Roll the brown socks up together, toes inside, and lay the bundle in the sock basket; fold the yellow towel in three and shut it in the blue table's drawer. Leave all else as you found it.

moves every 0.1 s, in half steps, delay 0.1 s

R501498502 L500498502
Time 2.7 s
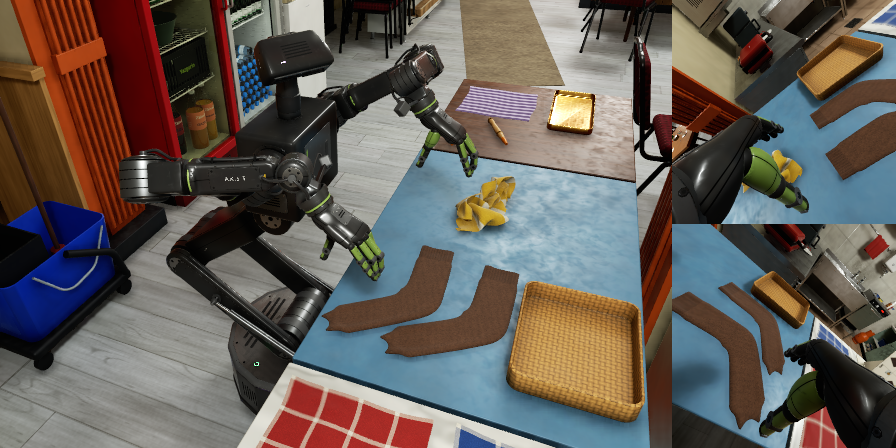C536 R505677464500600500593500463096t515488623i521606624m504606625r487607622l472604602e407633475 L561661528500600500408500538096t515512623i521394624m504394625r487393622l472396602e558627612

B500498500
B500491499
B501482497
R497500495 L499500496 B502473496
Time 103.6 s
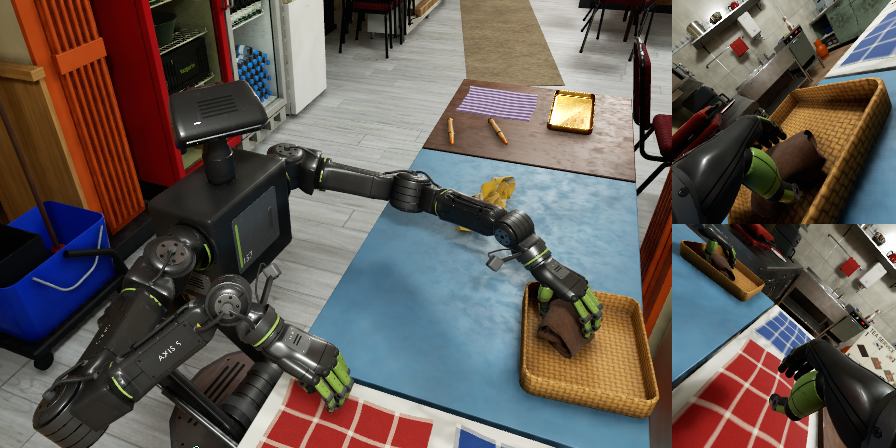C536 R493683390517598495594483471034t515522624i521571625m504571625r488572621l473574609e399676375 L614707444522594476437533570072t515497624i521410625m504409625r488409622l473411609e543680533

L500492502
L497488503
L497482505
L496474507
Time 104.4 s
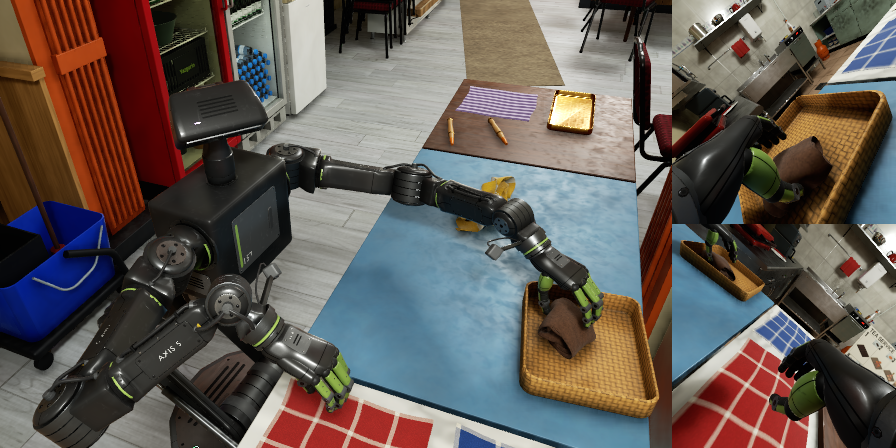C536 R493683390517598495594483471034t515522624i521571625m504571625r488572621l473574609e399676375 L613700445522594476437533570072t515497624i521410625m504409625r488409622l473411609e544676535

L467442525510508509500
R503498505500500498500 L455444532512516509500
R509498506503498497500 L447454538514526510500
R516500508505496497500 L446474542515534508500
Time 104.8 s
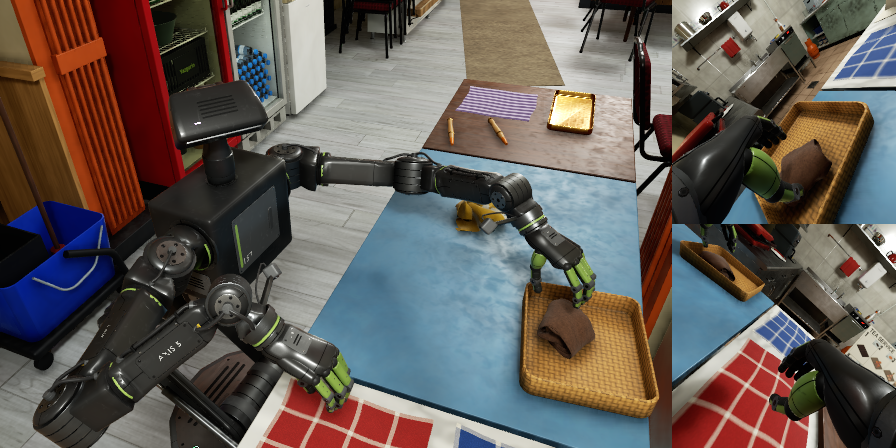C536 R493683391517598495594482471034t515522624i521571625m504571625r488572621l473574609e400676375 L606688450516597481440525576072t515497624i521410625m504409625r488409622l473411609e545670539

R523502508507496496500 L448492543511542505500
R525502508508496494500 L450508543512548503500
R525502508508496494500 L450510543512550503500
R525502508508496494500 L448510543510550502500
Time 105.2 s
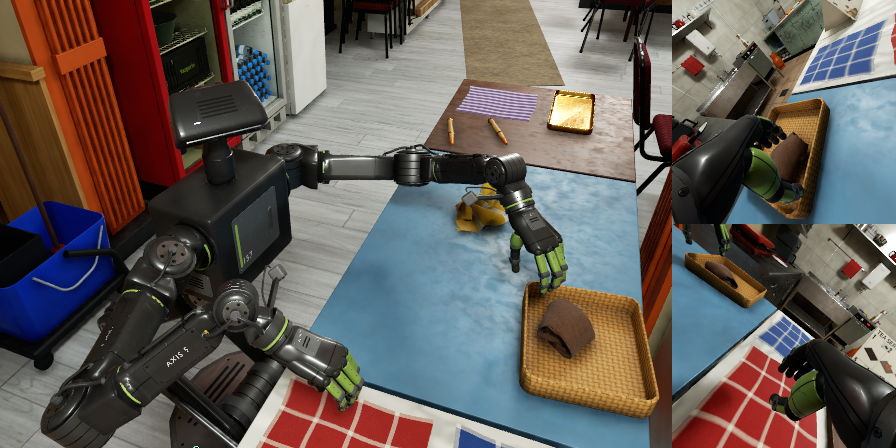C536 R498684392520598501594481473034t515522624i521571625m504571625r488572621l473574609e402678374 L594686459508599487465515592072t515497624i521410625m504409625r488409622l473411609e545670546

R527502509508496494500 L448512543510548502500
R527502509508496494500 L450512543510548502500e501502519
R527502509508496494500 L450510543509550504500
R525502508507496496500 L450510541509548504500
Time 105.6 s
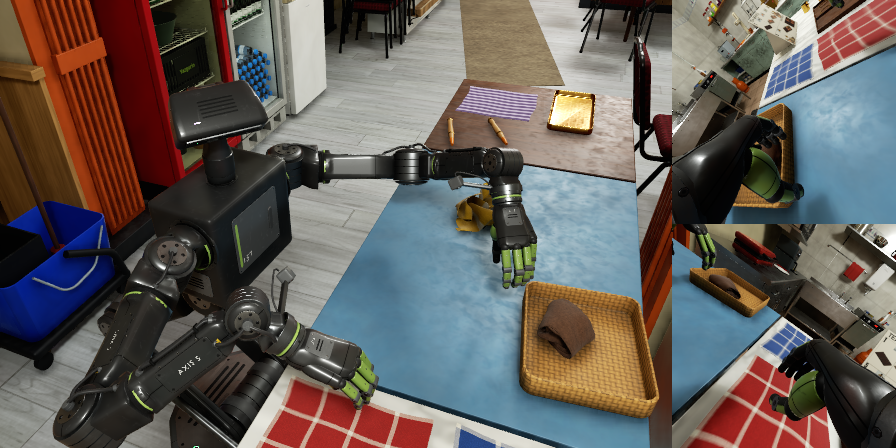C536 R503684394524597507594479474034t515522624i521571625m504571625r488572621l473574609e406680374 L584688466504600491496509600072t515497624i521410625m504409625r488409622l473411609e545672552

R523502508507496496500 L451510539510546502500
R519502507505498495500 L461508531510536502500
R513500505505498497500 L471504524506526501500
R507498504 L483502512504514501500
